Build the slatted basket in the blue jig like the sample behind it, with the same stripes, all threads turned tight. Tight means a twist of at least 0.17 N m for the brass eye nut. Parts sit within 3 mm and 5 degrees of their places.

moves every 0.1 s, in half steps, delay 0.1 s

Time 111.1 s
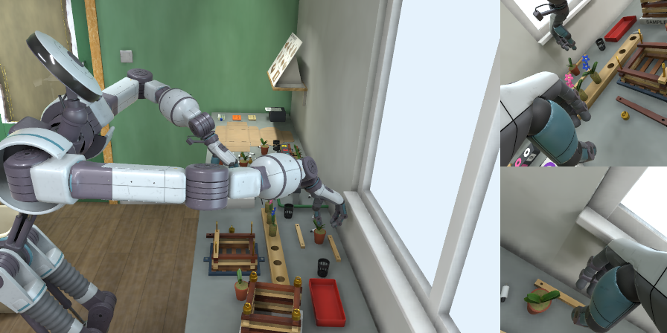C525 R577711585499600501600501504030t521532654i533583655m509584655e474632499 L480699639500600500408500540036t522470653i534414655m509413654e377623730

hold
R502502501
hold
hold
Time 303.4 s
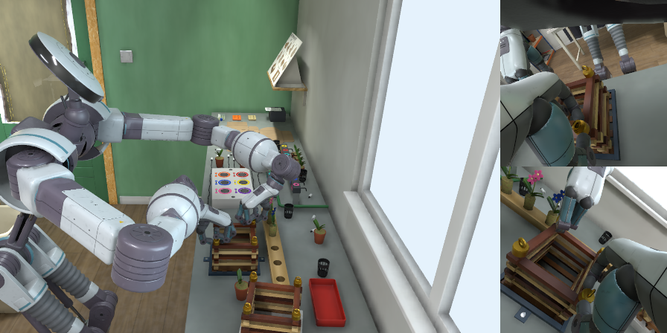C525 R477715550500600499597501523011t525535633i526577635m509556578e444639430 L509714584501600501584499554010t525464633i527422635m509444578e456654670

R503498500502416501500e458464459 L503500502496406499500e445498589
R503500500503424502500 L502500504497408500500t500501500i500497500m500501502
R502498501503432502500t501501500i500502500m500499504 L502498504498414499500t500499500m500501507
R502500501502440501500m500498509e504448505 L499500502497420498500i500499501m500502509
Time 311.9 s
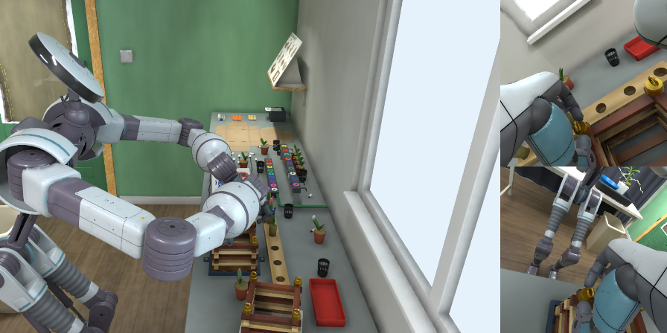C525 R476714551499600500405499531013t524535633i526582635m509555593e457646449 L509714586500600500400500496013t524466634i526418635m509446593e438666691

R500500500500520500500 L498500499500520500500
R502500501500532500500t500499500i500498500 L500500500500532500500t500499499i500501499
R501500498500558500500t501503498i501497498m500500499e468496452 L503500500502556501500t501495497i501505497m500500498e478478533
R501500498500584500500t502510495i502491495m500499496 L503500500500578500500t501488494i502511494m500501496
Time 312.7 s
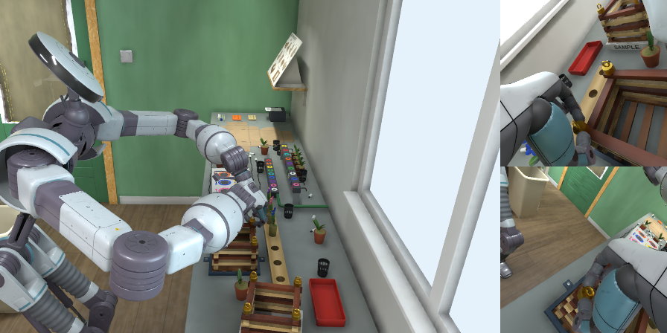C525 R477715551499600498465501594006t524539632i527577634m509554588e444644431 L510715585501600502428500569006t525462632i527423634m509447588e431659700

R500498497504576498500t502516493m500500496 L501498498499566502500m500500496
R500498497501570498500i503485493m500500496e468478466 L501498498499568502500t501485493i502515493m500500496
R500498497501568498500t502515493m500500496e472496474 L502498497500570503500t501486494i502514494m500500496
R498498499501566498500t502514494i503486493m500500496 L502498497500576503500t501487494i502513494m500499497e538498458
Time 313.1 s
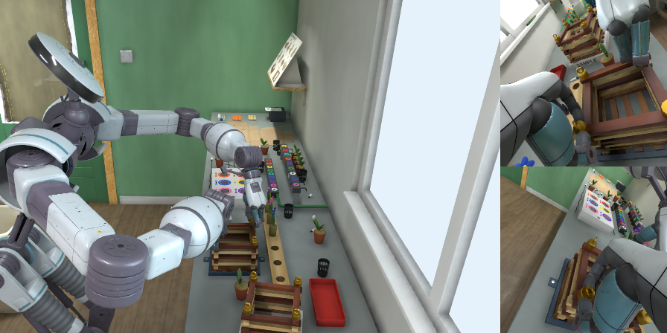C525 R477715550499600499519501598006t524539633i527577635m509554583e435640421 L510715585501600501469500595006t525461633i527423635m509446582e434656699

R500500497498564499500t502513495i502487494m500501497 L501498496500580503500t500488495i501512495m500499498
R500500497498564499500 L500498497502584501500t500489495i501511495m500498498e549504439
R498500499500566497500t502512495m500501499 L500500497502586501500i501510495
R498500499500572497500i502488494m500501499 L500498497503588502500t500490495e558498421
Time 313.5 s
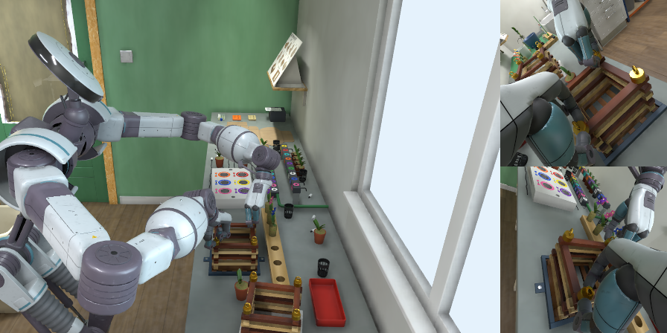C525 R477715550499600500562501578007t524539633i526577635m509555579e432643419 L510714585502600500528500596007t525461633i526423635m509445579e442658690

R498500499498580499500 L500498497503590502500t500491496i502509496
R498500499498588499500t501511496i502489495e545536547 L500498497503594502500e555486411
R500500500498596499500 L500498497503598500500
R500498500498594499500e570536581 L497498498503592500500e545480419
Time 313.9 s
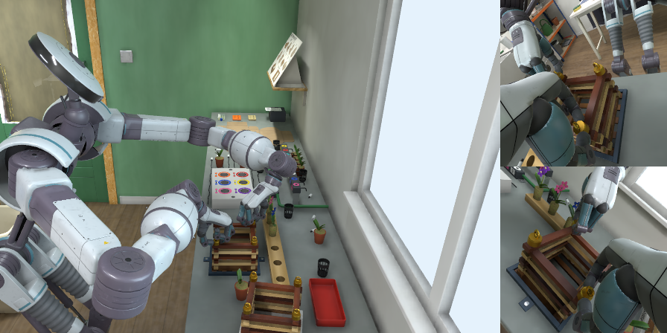C525 R476715549499600501596501528007t524539633i526577635m509556579e437650424 L509714584501600499582500558007t525462633i527423635m509444579e453657673

R497500500497578498500 L497498498504574501500e536468437
R499498502496554499500 L498498499504550501500e526456457
R500498500497526500500t502510495i502490495 L498498499504526501500
hold
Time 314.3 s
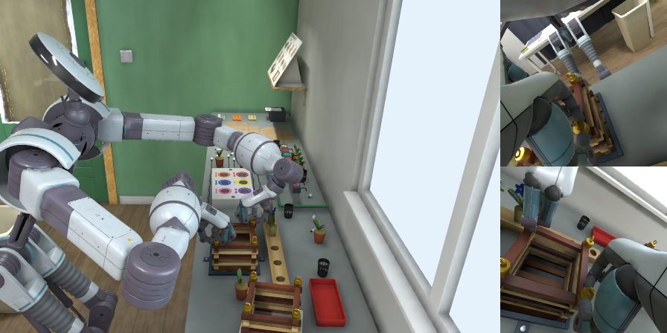C525 R476715549500600501598501479007t523539633i526577635m509556579e448657438 L509714584500600499599500514008t525462633i527423635m509444579e460651661

Rt502510496 L498498499
R502498501497500500500
hold
hold
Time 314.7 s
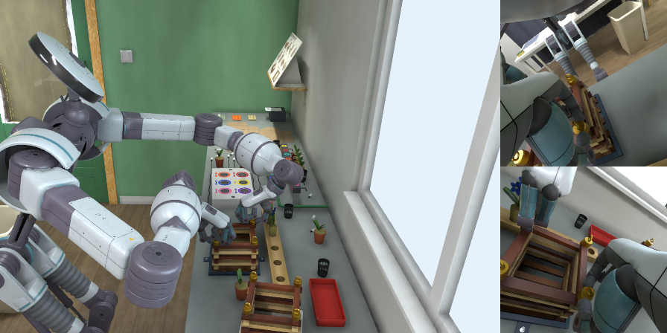C525 R476715549500600500597500478007t524538633i527577635m509556579e449657439 L509714584500600501599500513008t525462633i527423635m509444579e461650660

R500500500
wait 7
R500498500500496500500t501508497i501492497 L500498500501496498500t500493497i501507496
R502498501500484500500t501503499i501497499 L500498500501484498500t500497499i500503499
R503498502500450503500t500499500i501500500 L500498500498448499500t500501500i500500501
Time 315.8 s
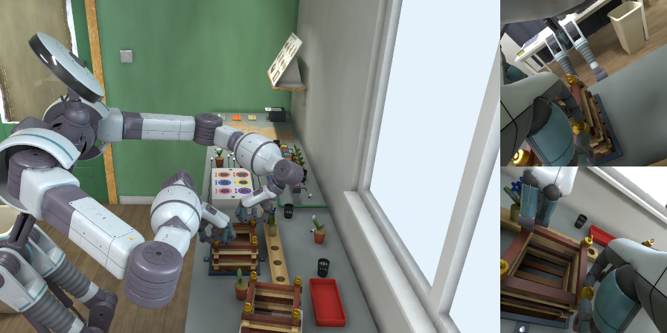C525 R476715549500600500598500479007t524538633i526577635m509556579e448657439 L509714584500600501599500514008t525462633i527423635m509444579e461650660

R503500502500416503500i500501500e441462422 L502498501498412499500i500499500e467512572
R502500501502400501500 L503498502500398500500
R501498498503400500500t500499500i500501500e434458427 L503500502498396499500t500501499i500499499e448506591
R504500498504410501500t500498500i500503499 L503502502497400500500t501503500i500498499
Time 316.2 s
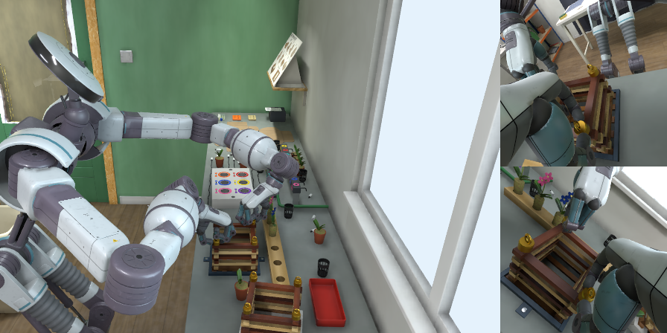C525 R476715550499600498595501531010t524536633i527578635m509556579e439651427 L509714584501600502578498562010t525464633i527422636m509444579e455652672

R503498500503418502500t499497500i499503499 L502500504496404499500t501503500i500497500e442496589
R502500501503426502500 L501500506497408498500i500497500
R502498501503430502500t500499500m500499505e494468491 L501498506497412498500t499500500i499498500m500501505
R502500501502434501500t501501500i500501501m500500507e509456504 L500498503497418498500i499499500m500500507
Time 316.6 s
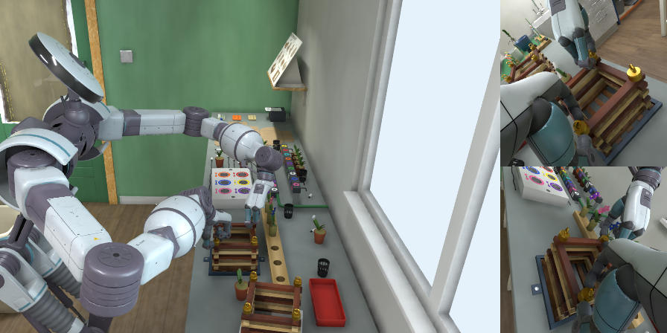C525 R477715550500600499560501580014t523534633i526581634m509556579e432644419 L510714585500600502518498598015t525467633i527419635m509444579e443651689

R502500501502436501500t501501500m500500507 L499500502497428498500m500500507
R502500501502438501500m500500507 L499502502498434499500m500500507
R502502501500434503500m500499506e520528520 L500502503498438499500m500501506
R500500503500428503500m500499505e526554529 L499500502498440499500m500501505e479510519
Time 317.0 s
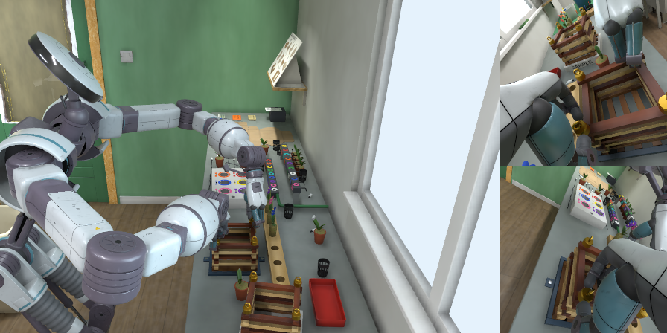C525 R477714550500600499516501599014t524534633i526582635m509555587e435638421 L510714585500600502464498593014t524466633i526418635m509445587e436647699

R498502503500422503500m500500503 L499502502498438499500m500500503e479546512
R498502503499412502500 L499502502500432497500e482578501
R499500504498404503500 L499500504501426498500e491570491
R498500503498404503500 L499502504501420498500
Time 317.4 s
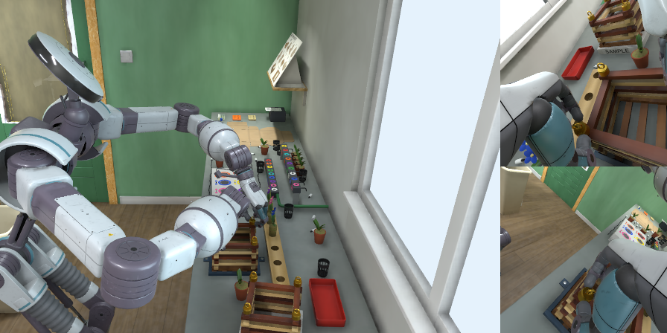C525 R477714550501600500460500592014t524534633i526582635m509555592e442646429 L510714585500600500426499567014t524466633i526418635m509446592e432655701

R498500503499406502500 L500498503501416498500
R496502502498418503500 L497502500501422498500
R497500500498434503500e542496561 L498500499504436498500e530518460
R499500502497458500500 L500500500504460498500
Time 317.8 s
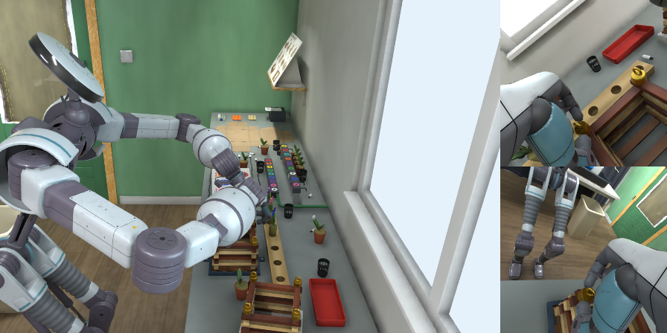C525 R476715551500600501412499547014t524534633i526582635m509555592e453650444 L509714586500600499401500514014t524466633i526418635m509445592e435663695

L500500500503484500500
R497500500
hold
hold
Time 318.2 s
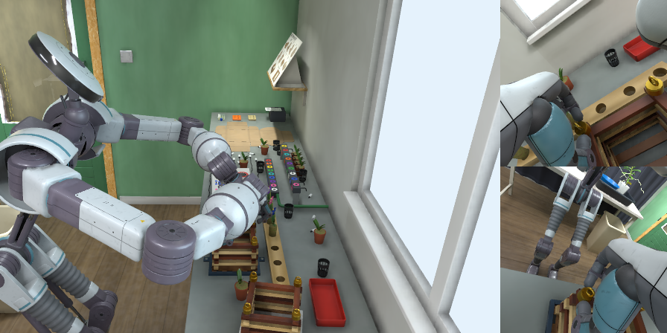C525 R476714551500600500405500530014t524534633i526582635m509555592e456648449 L509714586500600500400500496014t524466633i526418635m509445592e438665692

hold
R501502498499504502500t500502500i500497500 L500500500502504501500t500498500i500502500
R501500498499510502500t500505500i500495500 L498500499502510501500t500495500i500505500
R500500500500520500500i501495500 L498500499500520500500
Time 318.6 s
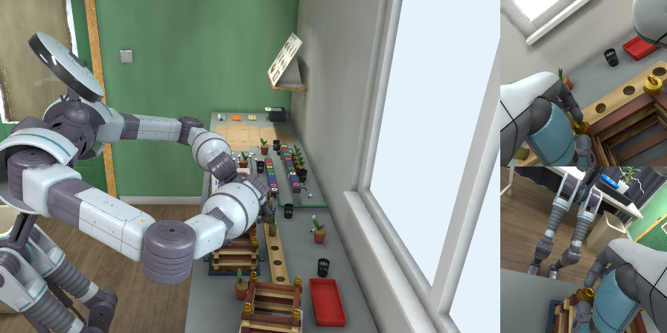C525 R476714551499600499405500531013t524535633i526581635m509555592e456648449 L509714586500600501400500497014t524466633i526418635m509445592e438664692

R500500500500532500500 L501500498500530500500t500501500i500499500
R500500500500558500500t501504498i501495497m500499499e467498451 L503500500500554500500t501497498i501503498m500500499e478480533
R501500498501584498500t502510495i502489494m500499496 L503500500500578500500t501490495i502509495m500500496
R502500497501596498500t503516492i503484492e437492417 L503498500497586500500t502483493i503515493
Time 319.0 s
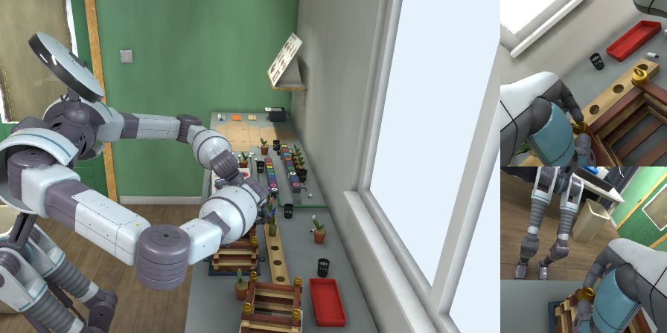C525 R476715551499600499416500555008t524537633i527577635m509555592e453649443 L509715585500600502402499522010t524464633i526421635m509445592e435662696

R501498496503598500500t502515493m500500496 L501498498497582500500m500500496e488464523
R501498496503592500500t502516493i502484492m500500496 L503496500497574500500t501484494i502515494m500500496e499460512
R501498496502584497500i502484492m500500496 L503498500497568500500t501484493m500500496
R501498496502578497500t502514494i502485493m500500496 L503498500499566502500i503516493m500500496
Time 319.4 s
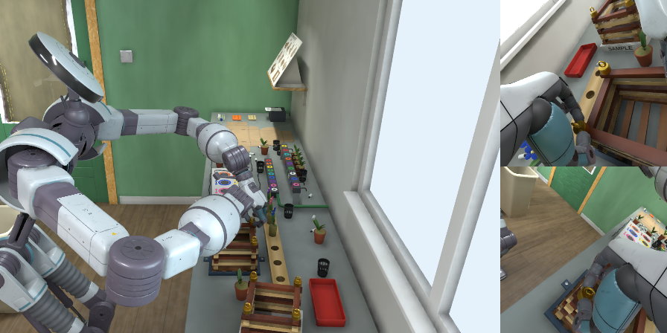C525 R477715551498600499471501596006t524539632i527577635m509554587e441646427 L509715585501600502432499573007t525461633i527423634m509445587e432655701

R500498497501572498500i503486493m500500496 L501498498499566502500t501485493i503514493m500500496
R500500497501568498500t502512495m500500496 L502498497499570502500t501486494m500500496
R498500499500566497500i502487494m500500497 L502500497500576503500t501487495i502513494m500500496e536500462
R498500499498564499500t501511496i501488495m500501497 L500500497500580503500t500488495i501512494m500499497
